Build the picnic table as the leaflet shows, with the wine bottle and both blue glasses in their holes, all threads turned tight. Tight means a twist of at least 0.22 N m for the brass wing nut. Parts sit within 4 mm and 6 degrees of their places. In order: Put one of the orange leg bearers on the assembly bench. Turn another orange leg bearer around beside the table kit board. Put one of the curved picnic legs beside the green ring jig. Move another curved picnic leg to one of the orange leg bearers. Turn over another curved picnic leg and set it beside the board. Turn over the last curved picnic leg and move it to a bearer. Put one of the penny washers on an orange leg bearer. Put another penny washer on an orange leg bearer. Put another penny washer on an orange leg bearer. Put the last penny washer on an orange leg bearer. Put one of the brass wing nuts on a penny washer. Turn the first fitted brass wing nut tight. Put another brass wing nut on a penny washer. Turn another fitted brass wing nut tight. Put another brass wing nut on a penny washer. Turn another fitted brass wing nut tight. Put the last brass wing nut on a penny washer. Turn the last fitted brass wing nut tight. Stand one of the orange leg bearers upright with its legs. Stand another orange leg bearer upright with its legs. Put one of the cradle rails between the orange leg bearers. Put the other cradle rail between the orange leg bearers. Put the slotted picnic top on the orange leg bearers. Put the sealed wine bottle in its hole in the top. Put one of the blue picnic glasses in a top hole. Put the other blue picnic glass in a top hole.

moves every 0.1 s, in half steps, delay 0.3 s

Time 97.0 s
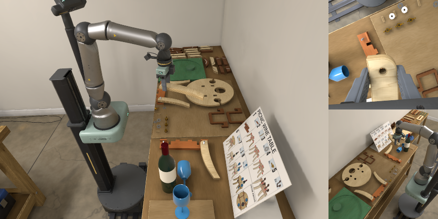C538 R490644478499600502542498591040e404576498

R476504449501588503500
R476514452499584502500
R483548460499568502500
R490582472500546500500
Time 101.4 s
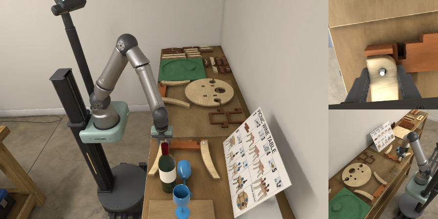C538 R481724457500600504600501491040e449592497

R499502502504502500500
R500500500506502499500
R500498500506502499500
R500498500504502500500
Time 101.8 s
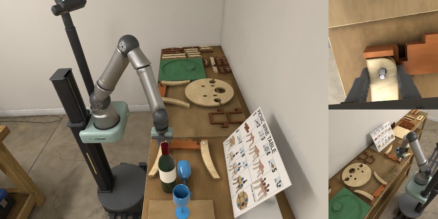C538 R481726457499600505600501491040e451593496

hold
R500500500
hold
hold
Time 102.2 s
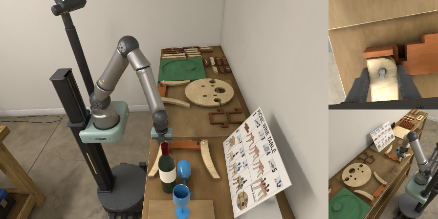C538 R481726457500600509599501489040e450594494

hold
hold
R498502499
hold
hold
R500502500500500500512
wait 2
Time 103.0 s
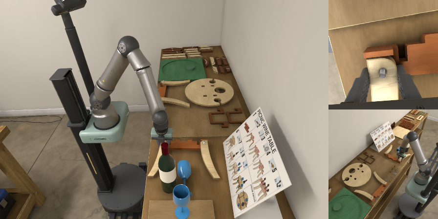C538 R481726457500600509599501489040e451594494

R500500500
hold
hold
hold
R500494500
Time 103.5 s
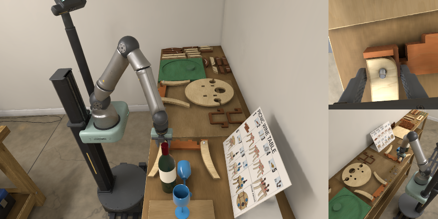C538 R481726457500600509599501489052e451594494

R500458496
R500428493
R498446496
hold
R501500498
R500500500
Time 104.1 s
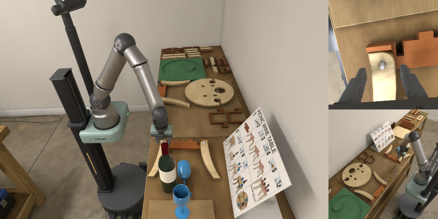C538 R481720456500600509599501489052e445590496

R497496505500498500482
R483478534498486499500
R465458565499472497500
R460452581498466496500
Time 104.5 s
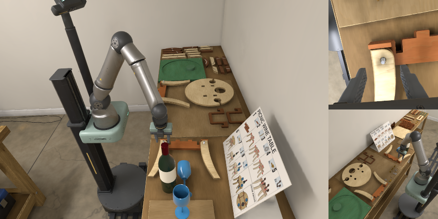C538 R481715456500600509599501489052e443589496

R465458580497466498500
R476472582498464499500
R488490582498464499500
R502508582498464499500
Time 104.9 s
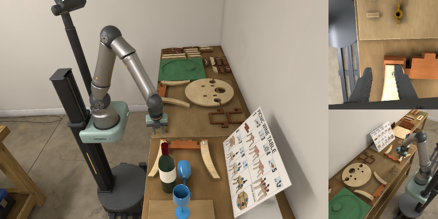C538 R475708468500600508600499507034e428581501

R511518583498464499500
R515522581498464499500
R515524581498464499500
R514524582498466499500
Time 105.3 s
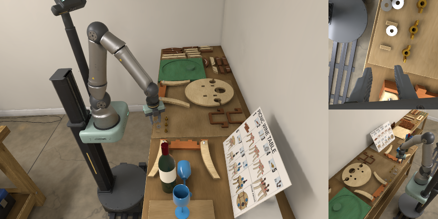C538 R472705486500600506594498534034e417578503

R515524584498466499500
R514524582498464499500
R515524581498464499500
R515524581499464497500e524516544
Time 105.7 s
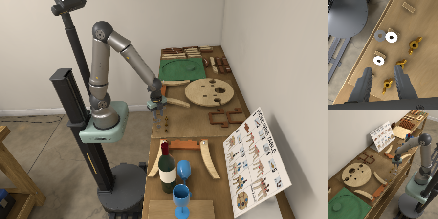C538 R474710502499600504583499555034e421579509

R514524582499464497500e523518546
R516522582498464499500e523520541
R516524582498464499500e523522541
R515524581498464499500
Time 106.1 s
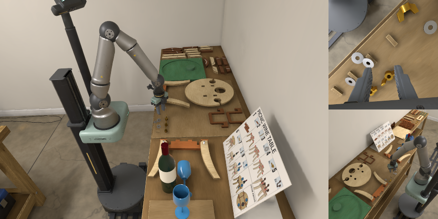C538 R478716522499600502562499578034e427583518

R512522577498468499500
R507514548500480500500
hold
hold
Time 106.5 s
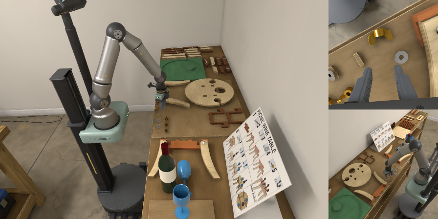C538 R481721541500600500538500592034e432587528

hold
hold
R502518501
R501534503501500498500
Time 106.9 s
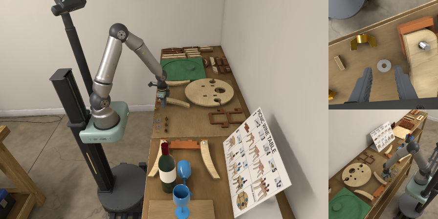C538 R482723547500600500530500595034e434589531

R502532501
R500520500
R500510500
hold
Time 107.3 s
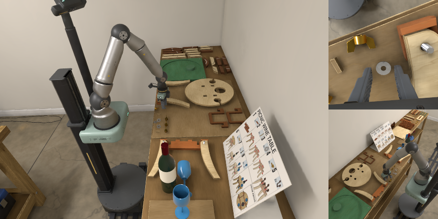C538 R482727547500600500530500595034e436591532

hold
R500504500500500500496
R500502500
R500500500500500500496
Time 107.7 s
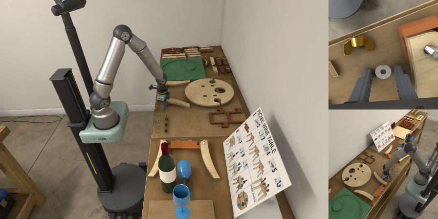C538 R482729547500600500530500595034e438592533

hold
R500500500500500500496
hold
R500500500500500500496
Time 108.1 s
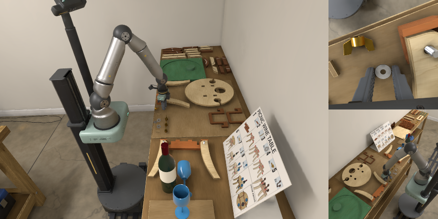C538 R482729547500600500530500595026e438592533

hold
R500500500500500500496
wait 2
R500484500
R500466496
R509460475
R518466450
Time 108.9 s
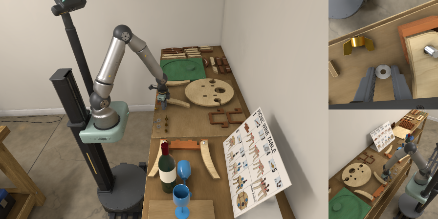C538 R482728547500600500530500595024e438592533

R527478425
R531490408501500498500
R533496400
R534494398
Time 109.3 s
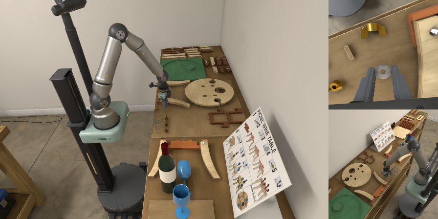C538 R485720539500600500530500595024e434588528

R535494401502500501500
R535494401
R535494401
R535494401501500498500
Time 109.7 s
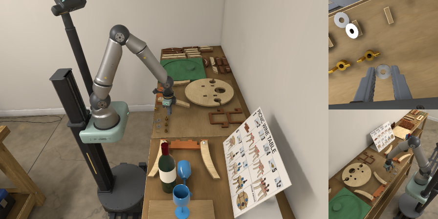C538 R493719518501600501530499595024e438587517

R533494400
R529494400
R509494401500500500500
R486494400
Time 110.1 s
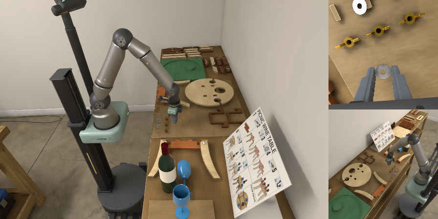C538 R501718496501600503530497595024e443589507

R456494410
R434496422501500498500
R424496430
R428496435
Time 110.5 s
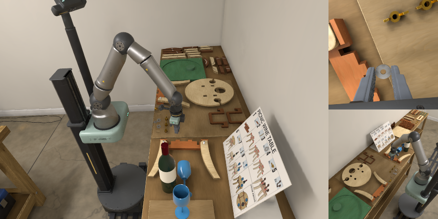C538 R500716473501600503530497595024e445590497

R457498460501500503500
R484500488
R500500500
hold
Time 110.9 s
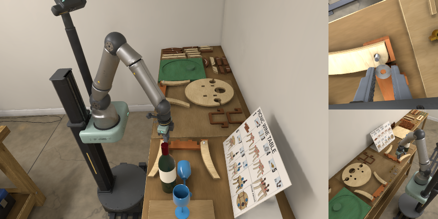C538 R485715458502600504530496595024e438587489

hold
hold
R499502502
R493504503
R491504503
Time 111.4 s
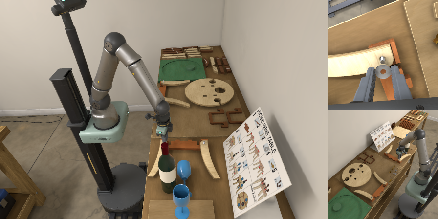C538 R485715458500600504530496595024e437586488

R491504503
R491504503
R493504503
R497504501
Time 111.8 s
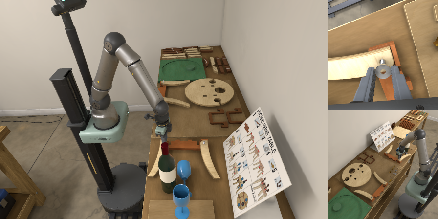C538 R483716458500600504530496595024e437586488

R500506500
R500508500
R499510502e508504503
R499510502501500498500e508504503
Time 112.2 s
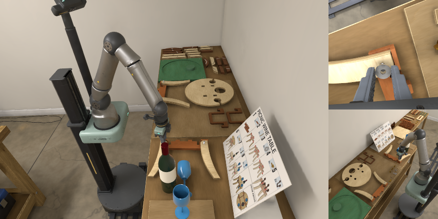C538 R482717459500600504530496595024e437586488

R500510500
R501510498
R500512500499500502505
R500508500498500499505
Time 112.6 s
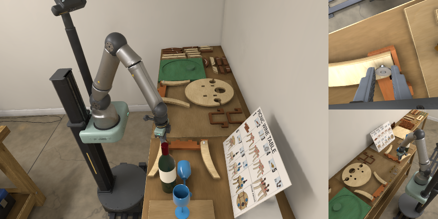C538 R482719459501600505530495595024e438587488

R500506500
hold
hold
hold
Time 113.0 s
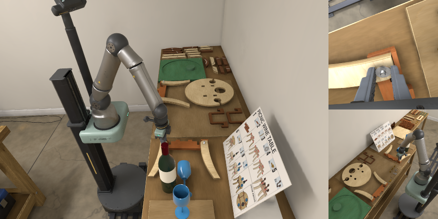C538 R482721459501600504529496595023e440588488

hold
R500502500501500503513
hold
R500500500500500500500
hold
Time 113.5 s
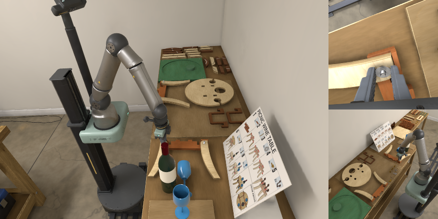C538 R482721459502600504530496595023e440588488

R500500500
hold
hold
R499478497
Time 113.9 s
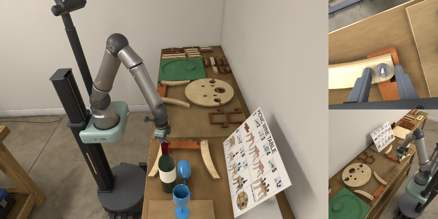C538 R482721459501600504530496595036e440588488

R497460501500496500500
R494462517498474499500
R492478538498450499500
R491496551498432499500
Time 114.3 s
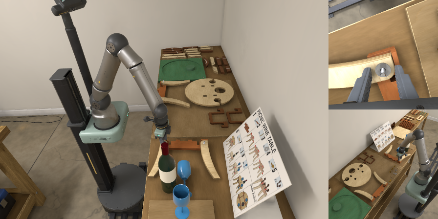C538 R482719459501600504530496595036e439587488

R488508559498420499500
R487514561498416499500
R486516562498414499500
R488516563500414500500
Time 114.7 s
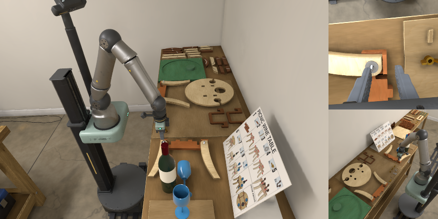C538 R480714466501600503496497600036e432584491

R488516563498416499500
R486516562498416499500
R486516562498416499500
R489516562498416499500
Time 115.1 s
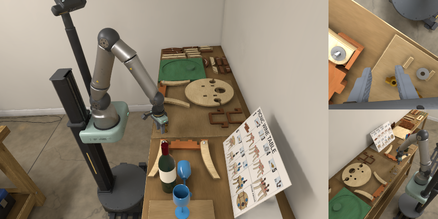C538 R477717480499600502436498576036e430583493

R488514559500422500500
R493508536500452500500
hold
hold
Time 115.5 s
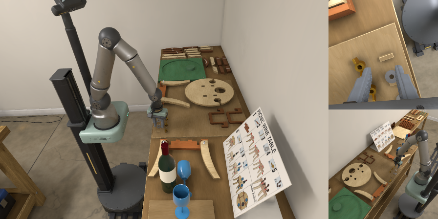C538 R474721494500600500402500521036e431583495

hold
R500500500
R500502500500502500500
R498506499500512500500
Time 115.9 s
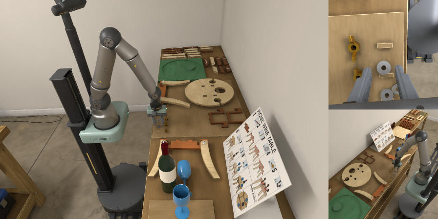C538 R473722498500600500400500500036e431583496

R498512496501520498500
R498522499501516498500
R500528500500506500500
R500524500
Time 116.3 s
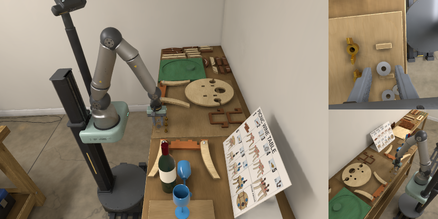C538 R473722498500600500400500504036e432583496

R500514500
R500506500
hold
R500500500
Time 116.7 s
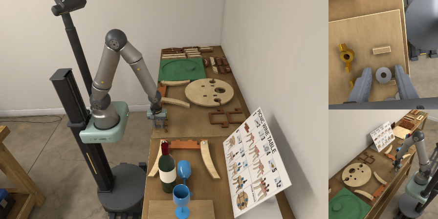C538 R473728498500600500401500511036e437586496

hold
R500500500500500500496
hold
R500500500500500500496
hold
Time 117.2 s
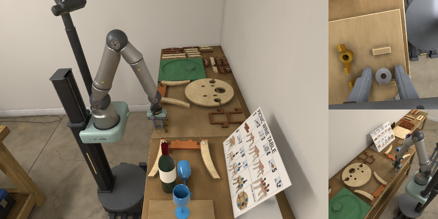C538 R473728498500600500401500511036e438586496

R500500500500500500496
hold
R500500500500500500496
hold
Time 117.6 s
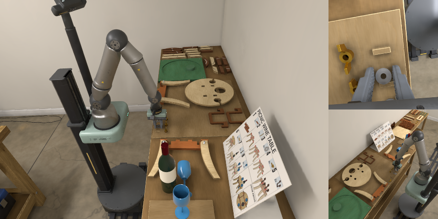C538 R473728498500600500401500511024e438586496

R500500500500500500496
hold
R500500500500500500505
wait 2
R500482500
R504466498
R524462489497500501500
R552468479493500503500
R577480469491500503500
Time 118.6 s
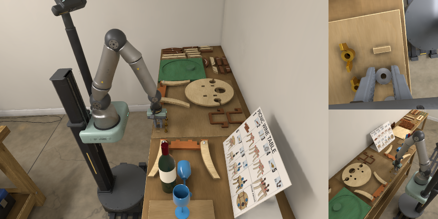C538 R473726498500600500401500511024e437585496

R593490462488500504500
R600494459488500504500
R601496461488500504500e561534506
R600496459488500504500e561538508
